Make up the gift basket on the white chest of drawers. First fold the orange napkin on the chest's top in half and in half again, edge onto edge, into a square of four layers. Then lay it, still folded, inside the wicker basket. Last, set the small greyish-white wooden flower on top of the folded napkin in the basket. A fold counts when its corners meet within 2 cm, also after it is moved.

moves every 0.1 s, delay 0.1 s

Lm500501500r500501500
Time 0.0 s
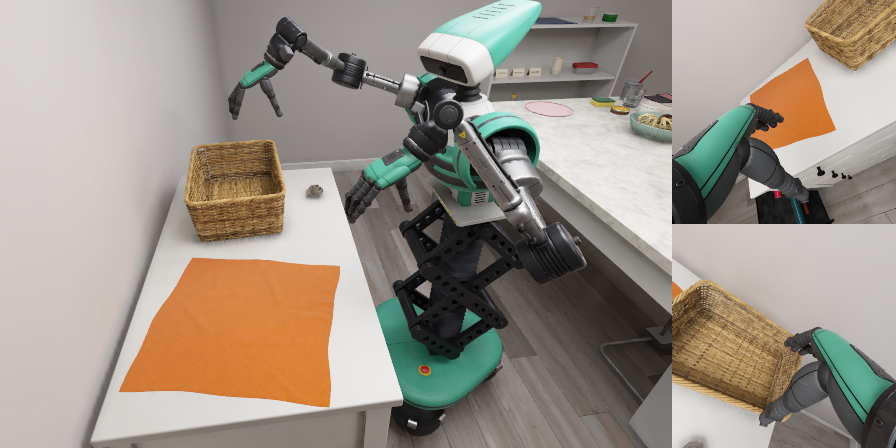C534 R448595521501600500401501485096t515488623i521606624m504606625r487607622l472604602e512583592 L524608424500600500599500515096t515512623i521394624m504394625r487393622l472396602e603619403

L495502493500499500500t500494501i500506501m500506500r500506500l500504502
L487505482500498501500t500489501i500511501m500512500r500512500l500509504
L478509472500497502500t500489501i500512501m500512500r500512500
L472511464500495503500t500488500i500512500m500512500r500512500
L470512460499495503500t500488500i500511500m500512500r500512500l501505503
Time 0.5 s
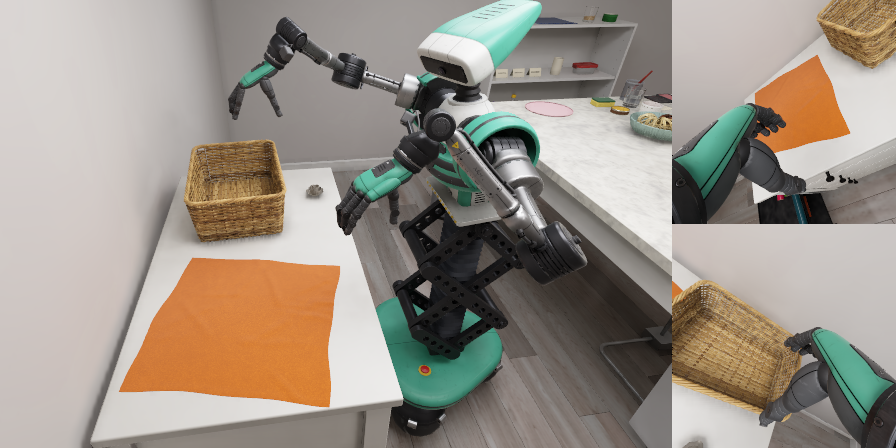C534 R448595521501600500401501485096t515488623i521606624m504606625r487607622l472604602e512583592 L517611415499600500598501518079t515501624i521407626m504406625r488406622l472404606e603619403

L470512459499495503500t500488500i500511500m500512500r500512500l501510503
L469512459499495503500t500495500i500501500m500501500r500506500l500510502
L468511460499495503500t501483498i500508499m500504499r500504500l500509501
L468511460498495504500t500497500i500503500m500503500
L469511459498495504500t500492500i500506500m500505500e499445501
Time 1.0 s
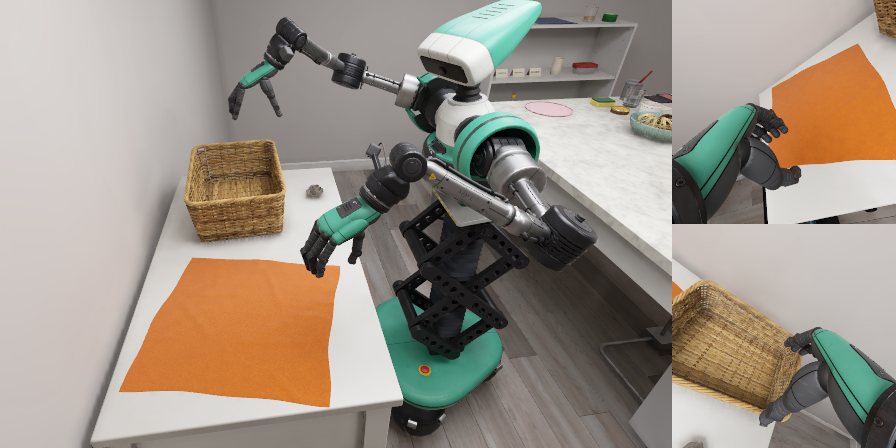C534 R448595521501600501401501485096t515488623i521606624m504606625r487607622l472604602e512583592 L500618393495600499596505527048t516482624i521420625m504418625r488419622l472417609e603608401

L469511458499494504500t499505500i500499500m500502500e490440506
L468511459499494504500t500504500i500499500e477451509
L468511460499495504500e467469509
R500499500 L468511460499495504500e462482509
L472510465498496503500e463493508
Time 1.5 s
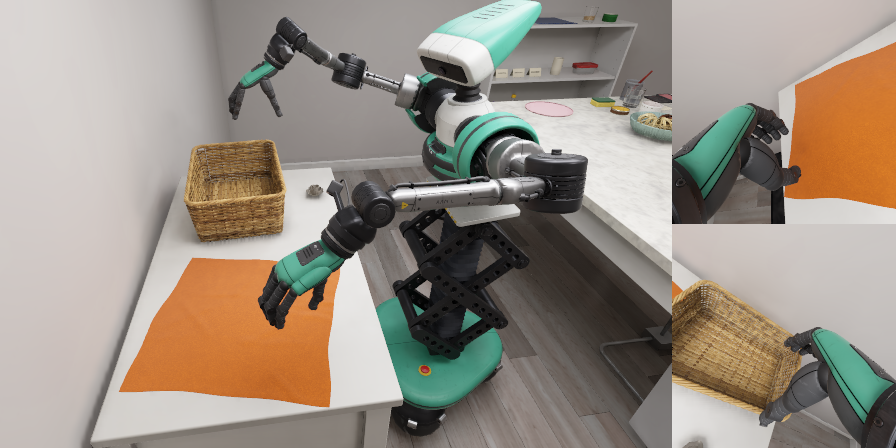C534 R448595521501600501401501485096t515488623i521606624m504606625r487607622l472604602e512583592 L484625370490599497593511536050t515485624i521421625m504421625r488420622l473418609e594582405

L478507474498497503500
L486504485499498502500
L494501494
L499500499500499501500
hold
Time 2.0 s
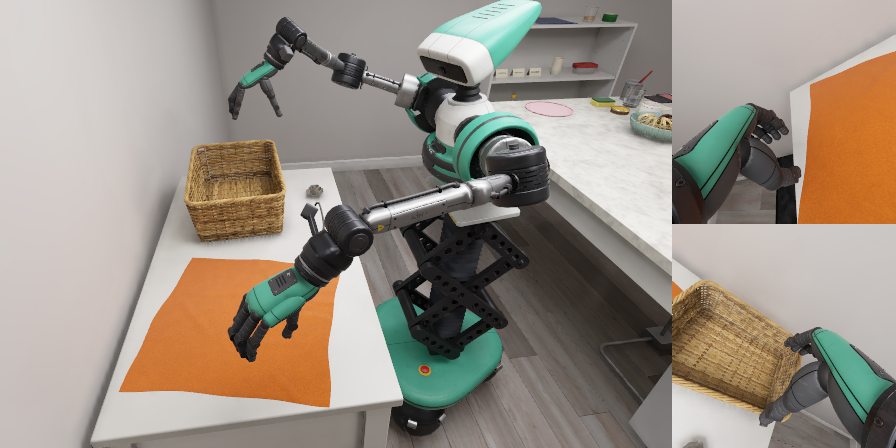C534 R448595521501600501401501485096t515488623i521606624m504606625r487607622l472604602e512583592 L475628360488599495591513540050t515486624i521421625m504421625r488420622l473418609e580580407

hold
R500500499
R501501495497500499500
R504503487493500497500
R507505478489500495500e499501497
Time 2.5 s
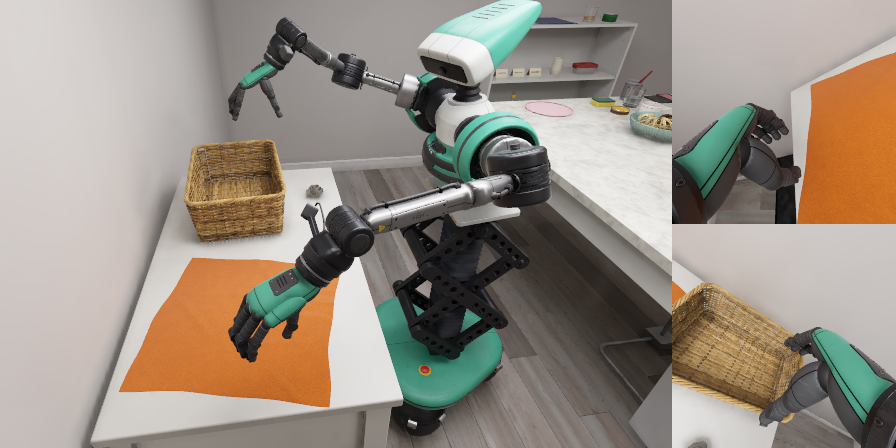C534 R449595520502600497401502485096t515488623i521606624m504606625r487607622l472604602e511583592 L475628360487599495590514540050t515486624i521421625m504421625r488420622l473418609e580580407

R509506469485501493500e499499495
R513506461481502490500e499501493
R518506454477503486500e498506492
R522502448473505482500e498504490
R526501444471507477500e498507489
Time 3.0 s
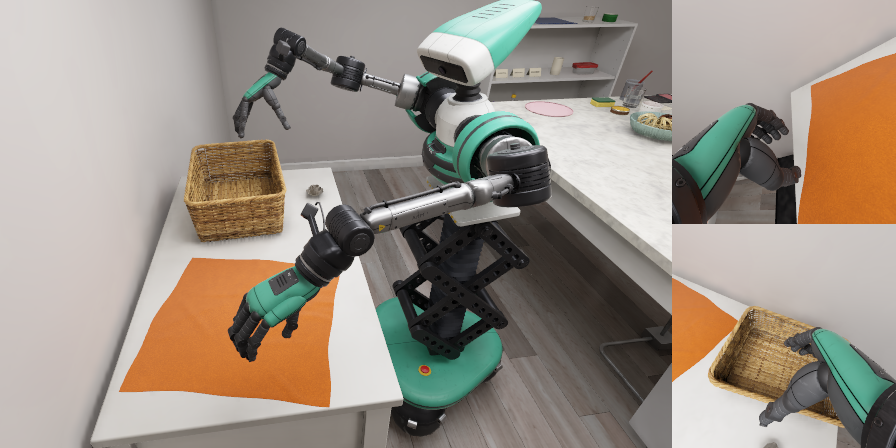C534 R457598498520591464402516486096t515488623i521606624m504606625r487607622l472604602e511584588 L475628360487599495590514540050t515486624i521421625m504421625r488420622l473418609e580580407

R529493442468509473500e498506490
R530489441467510466500e499508489
R530481443466512460500e498508486
R527475446467514453500e499509485
R521472451469515447500e499510483
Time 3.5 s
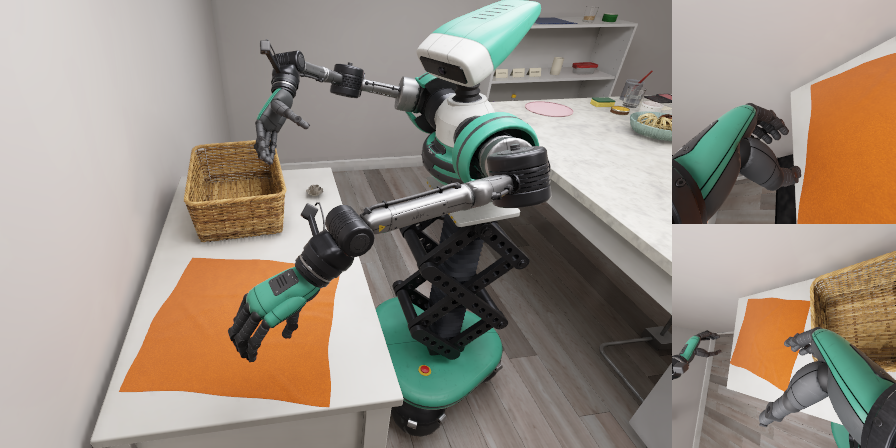C534 R474590464547531417425563480096t515488623i521606624m504606625r487607622l472604602e510588581 L475628360487599495590514540050t515486624i521421625m504421625r488420622l473418609e580581407

R514469457470516442500e499510484
R505470463472516436500e500510485
R496471469474515432500e501509484
R489477474476513430500e502509484
R485486479478511429500e502509484
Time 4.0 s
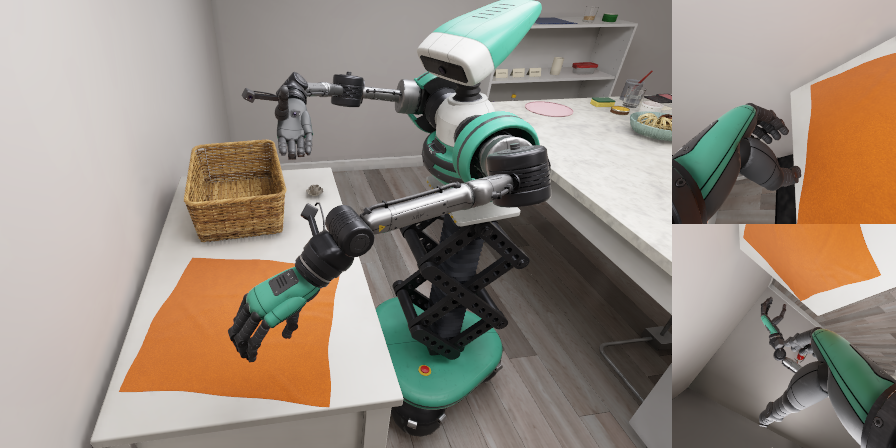C534 R476570443501448414513585449096t515488623i521606624m504606625r487607622l472604602e510593572 L475628360487599495590514540050t515486624i521421625m504421625r488420622l473418609e580580407

R482496482480510429500e502508483
R483505484481510429500
R486515485483510430500
R492524486485509432500
R499532487487509435500
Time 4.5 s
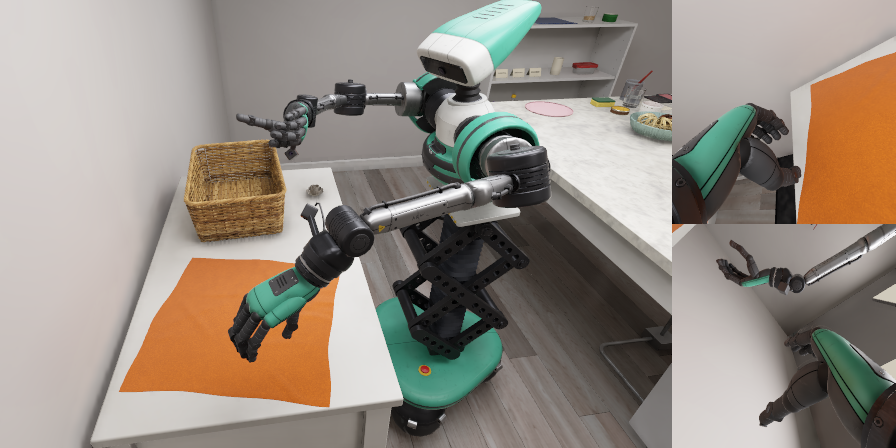C534 R465573434424478438563498423096t515488623i521606624m504606625r487607622l472604602e512596563 L475628360487599495590514540050t515486624i521421625m504421625r488420622l473418609e580580407

R505538488490509439500
R512542490492510443500
R518543491494510448500e504504488
R522541493497510453500e504500488
R524537496499510458500e504499490
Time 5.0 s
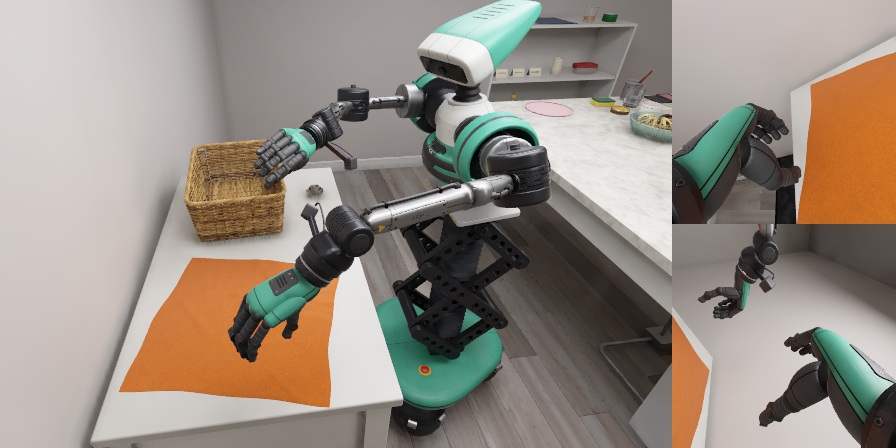C534 R470598429433555451509440420096t515488623i521606624m504606625r487607622l472604602e514598556 L475628360487599495590514540050t515486624i521421625m504421625r488420622l473418609e580580407

R526534497500509463500e504500492
R525529499502509469500e504499493
R523525500503508475500e503500494
R520519501502506481500e502500495
R514512501502504486500e502500497
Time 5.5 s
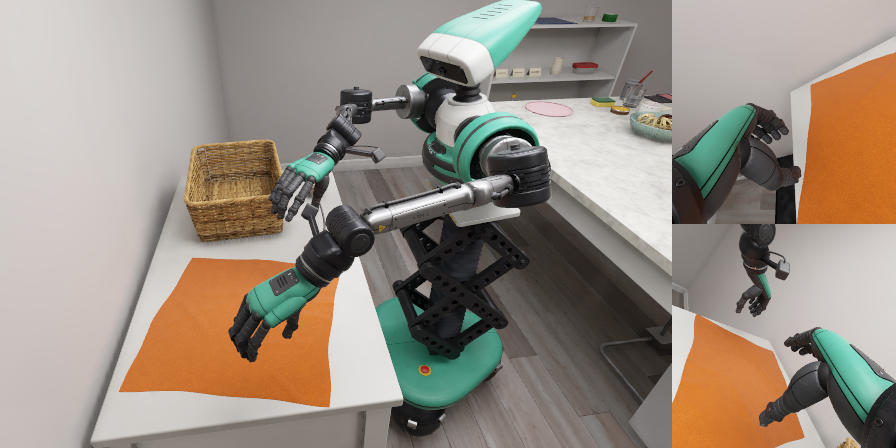C534 R485617429470587462461452422096t515488623i521606624m504606625r487607622l472604602e516598551 L475628360487599495590514540050t515486624i521421625m504421625r488420622l473418609e580581407

R509506501501502491500e501499498
R504504501501501496500
hold
hold
hold
hold
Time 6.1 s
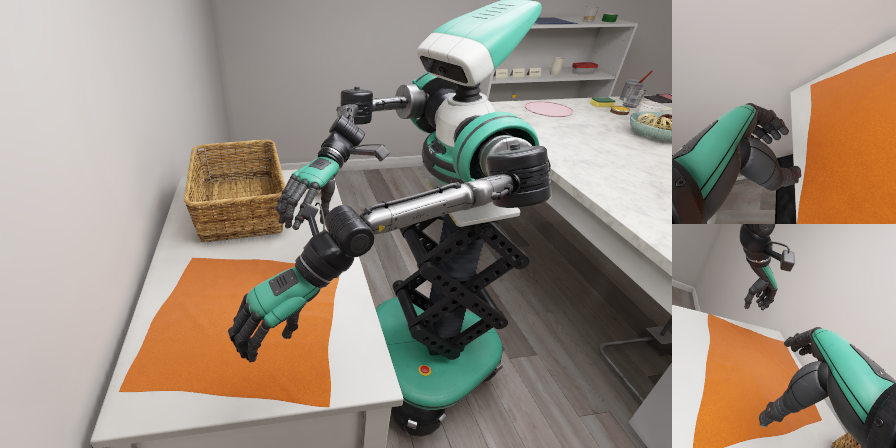C534 R488620429478591464453458422096t515488623i521606624m504606625r487607622l472604602e517598550 L475628360487599495590514540050t515486624i521421625m504421625r488420622l473418609e580580407

hold
R499506498t500504501i500497501m500496500r500496500l500497502e501498499
R498513495t500509501i500491501m500490500r500491500l500493504e502497497
R497514495t500511501i500489501m500488500r500488500l500491504e502500496
R497512496t500513500i500488500m500488500r500488500l501491504e502504497
R499507498t500512500i500489500m500488500r500488500l501492503e501503498
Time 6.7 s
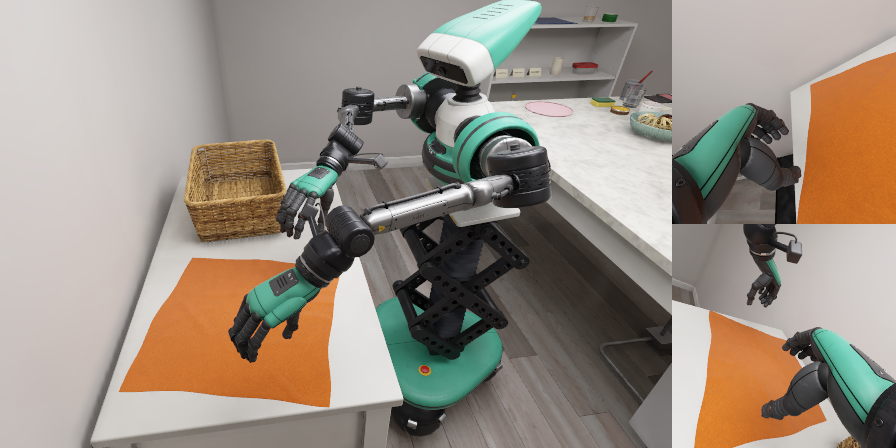C534 R487624427478591464453458422081t515498624i521595626m504595625r488596622l472596606e517597549 L475628360487599495590514540050t515486624i521421625m504421625r488420622l473418609e580581407

Rt500512500i500489500m500488500r500488500l500491502
Rt500507500i500490500m500490500r500490500l500492501
Rt500505500i500496500m500495500r500495500l500494500
Rt499500500i500500499m500499500r500497500l500496500
R500499500t500509500i500496500m500498500
R499502500t500499500i500499500m500499500e499512499 L500502500
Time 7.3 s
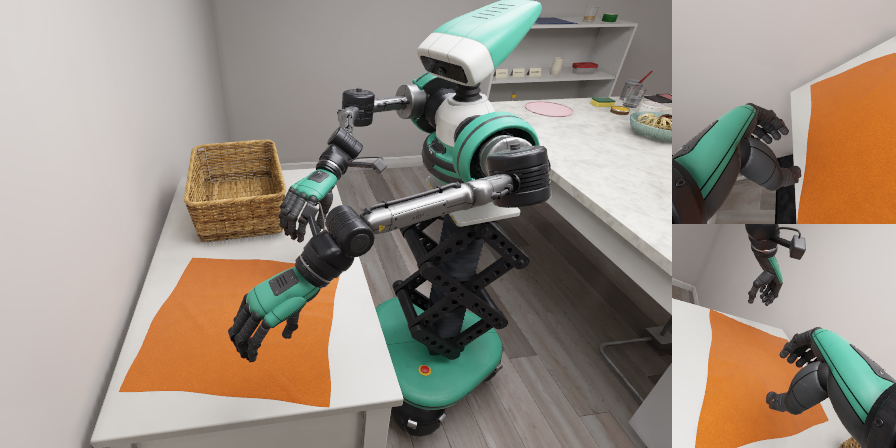C534 R487626427478591464453458422054t515512624i521581625m504581625r488581622l473583609e518598548 L475628360487599495590514540050t515486624i521421625m504421625r488420622l473418609e580580407

R499510500t501510499i500494500m500496499e498535497 L500510500e500513498
R498520500t500499500i500501500m500499500e497555495 L499521500500500499500e500525496
R497525500i500501500e499561493 L498526500e501530495
R498526500m500501500e501558493 L499526499e502529495
R500522500t500498500m500501500e503552492 L500521500e503526496
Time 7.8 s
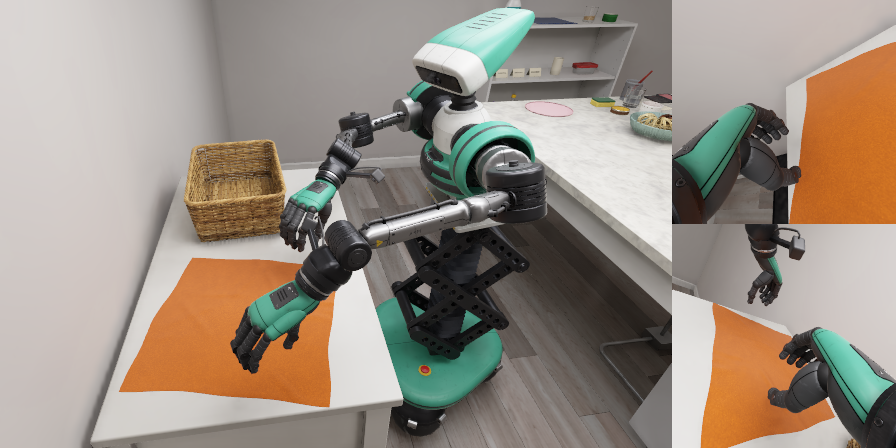C534 R487634427479591464453458422047t515516624i521579625m504578625r488580622l472582609e517619546 L475636360488599495591513540050t515486624i521421625m504421625r488420622l473418609e580589406

R502516501e504547490 L502515501e503525496
Re506536489 L502505501500500501500e504519497
R501499501 L502498500
Re504505497
hold
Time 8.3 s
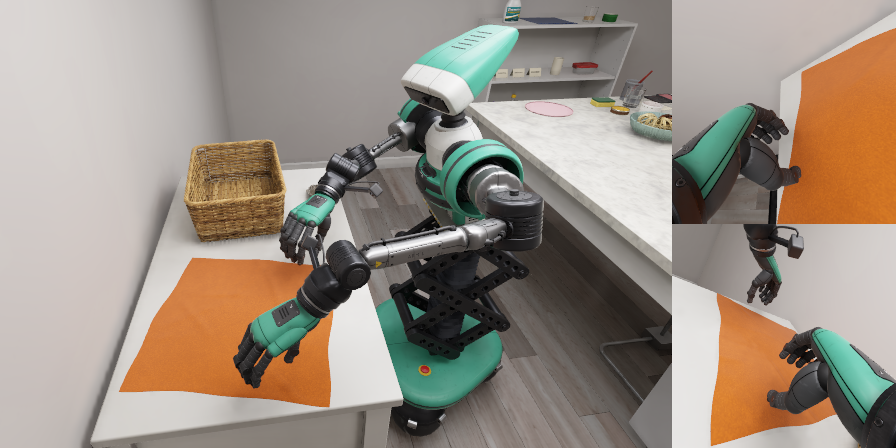C534 R487641427479591464453458422050t515514624i521579625m504579625r488580622l472582609e519640542 L475643360487599495590514540050t515486624i521421625m504421625r488420622l473418609e582600404

R501502500500501500500
hold
R498507498e498499502 L496507500
R496517496e495496505 L490517500
R496523495e494495506 L488523500
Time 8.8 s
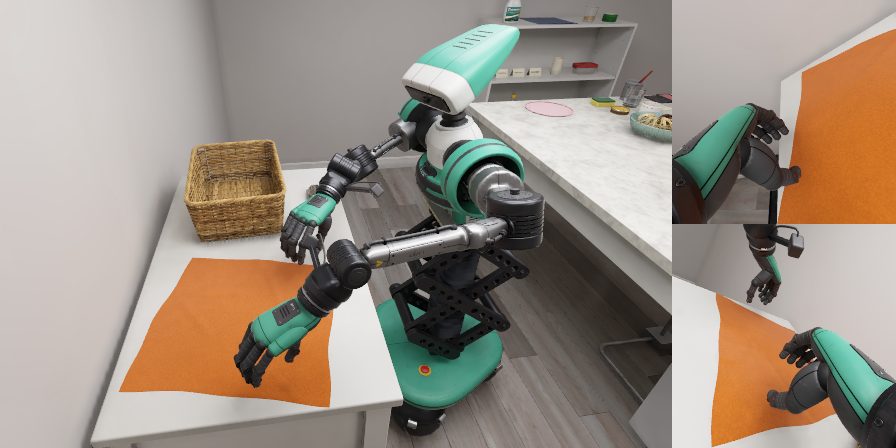C534 R487642426478591464453458422050t515514624i521579625m504579625r488580622l472582609e519640542 L475644360487599495590514540050t515486624i521421625m504421625r488420622l473418609e581600404

R497522496e495496506 L492522499
R499519498e496497506 L497520499499501500500
R500517500e496497506 L499517500
R501513500e497498505 L500513501500500500500
R499512499e498501502 L500513499
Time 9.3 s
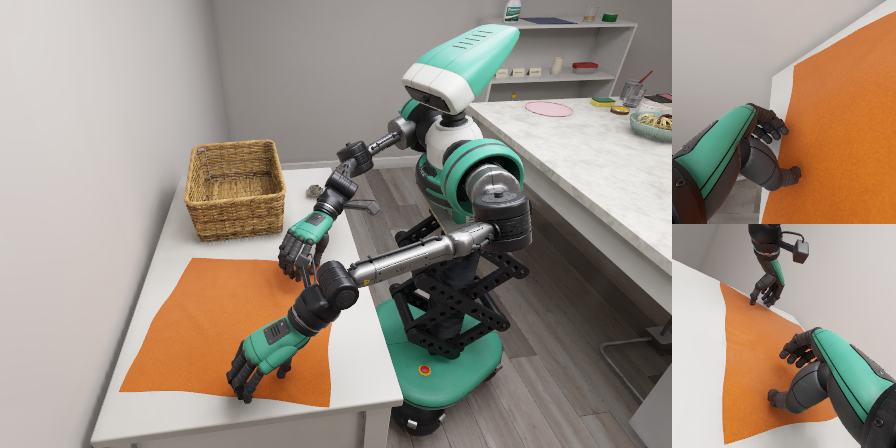C534 R486651425478590464453457423047t514517624i521579625m504579625r488580622l472582609e517637544 L471653360487599494591514539050t514485624i521421625m504421625r488420622l473418609e577602405

Rt502493501e500503501 L499513497
Rt502491501 Lt503504501
R497510497t503489501
R497510497t503489502 Lt504505502
R497509497t503487502 L499510497
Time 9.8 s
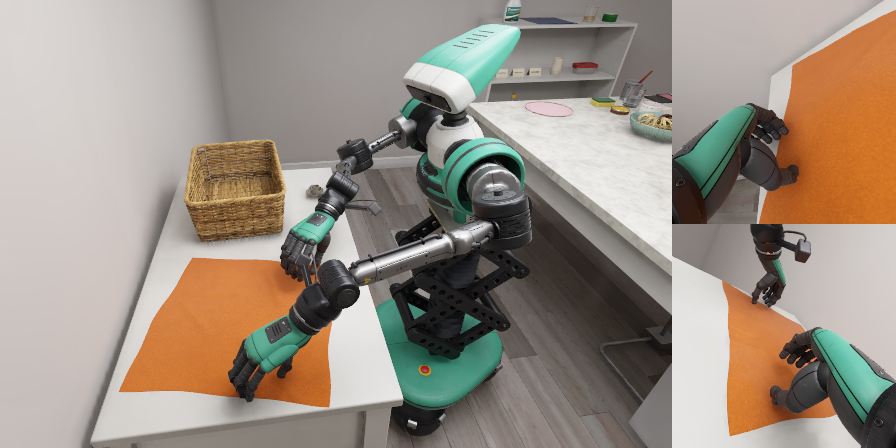C534 R487652426478591464453458422043t514521623i521579625m504579625r488580622l472582609e516636545 L472653360488599494591514539047t513483623i521421625m504421625r488420622l473418609e576602405

R497506496t503486502e499498501 L499507497t505506502
R498505499t503484501e496496505 L502505499
R501506505t504484501e494498510 L507505504t505506501
R505506510e492499514 L513505509t505507500
R507505513t502482500e491497517 L518505512t504509500
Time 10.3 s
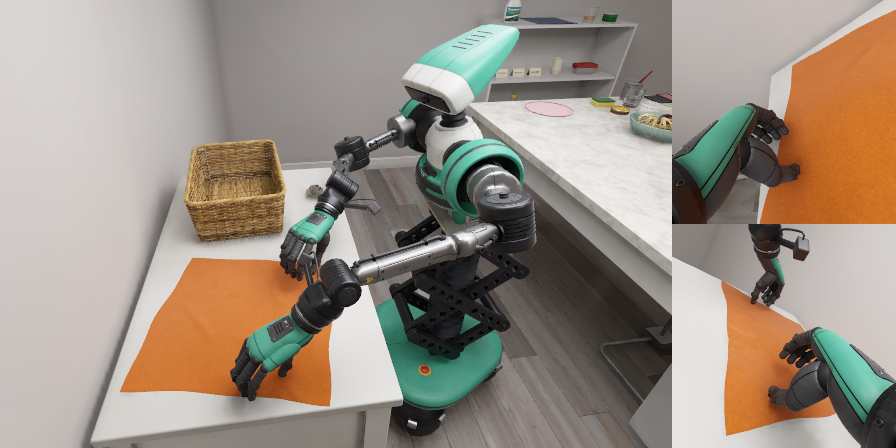C534 R486652427478591464453458423044t516520624i521579625m504579625r488580622l472582609e514634547 L473653361488599494591514540047t516482625i521421625m504421625r488420622l473418609e579602404

R508505516t501481500e490494519 L520506514t502509500
R509506517500500500500t499481500e489492521 L522506515t501509500
R509506519t498481500e490491522 L523506517t500508500
R510507520e490490522 L524507519t499508500
R510507520t497481500e492492521 L525507520
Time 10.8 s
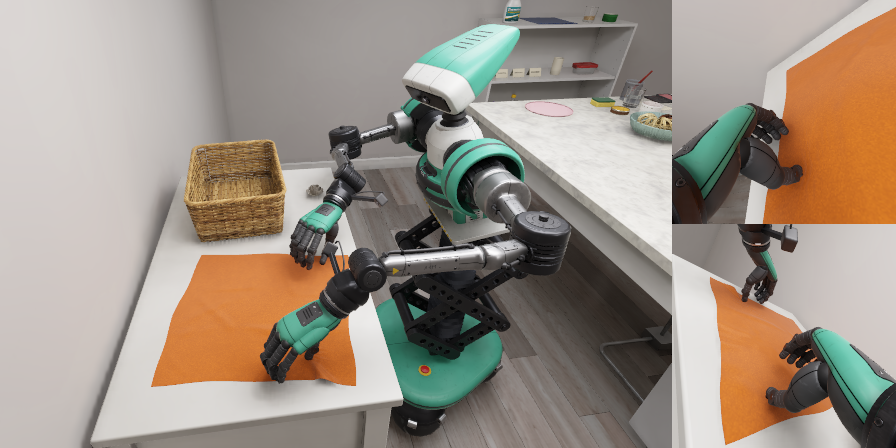C534 R491651436478590463453457423048t518516624i521579625m504579625r488580622l472582609e509630557 L484653370487599494591514540050t518486625i521421625m504421625r488420622l473418609e594611401

R511508521t496481499e494499520 L526507521t499507500
R510507521 L526507521t499508500
R510508521t496481499 L526507520
R510507520t497480499 L525506519
R510507518t497480499 L524506519
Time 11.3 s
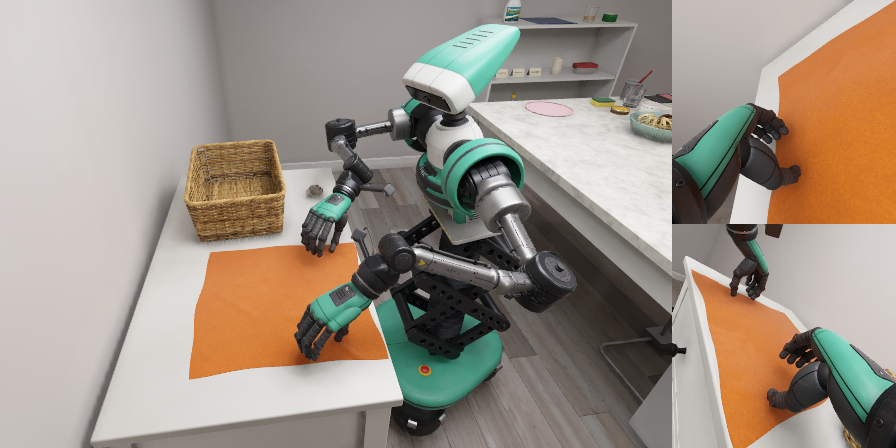C534 R497651447478590463453457423048t515516624i521579625m504579625r488580622l472582609e505628567 L498653381487599494591515539049t515485624i521421625m504421625r488420622l473418609e604637403

R509508517 L522506518t500509501
R508508516 L520506516
R507507514 L518507515
R506507512 L515507513
R504504508t499481499e499499508 L511503509t501511500
